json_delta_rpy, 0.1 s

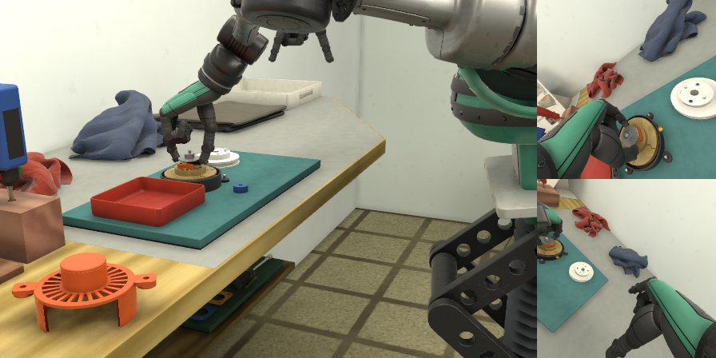R 429 -279 207, 0 0 -100, 100 0 0, 72, tips 15 -12 123, 16 105 124, 6 44 74, -10 40 67, -22 39 60. L 562 21 70, 1 1 -100, -100 5 -1, 21, tips 15 -21 124, 15 -71 125, 6 -43 72, -10 -40 64, -21 -40 58. Base. Camera 170 1009 339, 24 -93 -28, -97 -24 -2

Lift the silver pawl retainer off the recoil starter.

{"left": {"position": {"x": 0.1, "y": 0.1, "z": 1.4}, "grip": 0.07}}
